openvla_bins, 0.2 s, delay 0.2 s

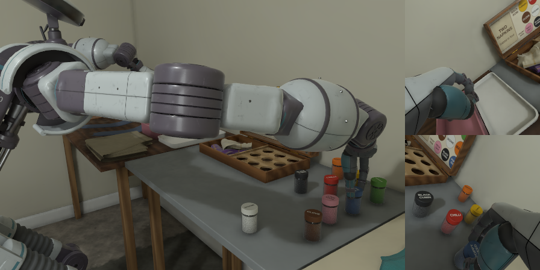R 413 147 955, 4 95 29, 55 -27 79, 33, tips 21 32 153, 29 85 154, 6 86 154. L -206 -165 1628, 10 94 31, -89 23 -39, 0, tips 44 -96 117, 41 -136 150, 8 -50 80. Base. Camera 497, -4 -96 -28

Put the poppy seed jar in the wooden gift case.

125 104 125 128 125 127 38 128 127 128 128 128 128 128 128 128 128 128 128 128 128 128 0 128 128 128 128 128 128 128 128 128 128 128 128
